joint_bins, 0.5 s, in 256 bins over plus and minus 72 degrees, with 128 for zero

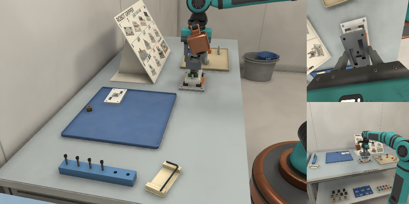R joints -18 -5 103 0 82 -85, 580 174 102, 0 0 -100, -97 -23 0, 58. Camera 254 1189 495, 39 -78 -48, -90 -44 -2

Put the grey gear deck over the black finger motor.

128 128 130 128 126 128 111
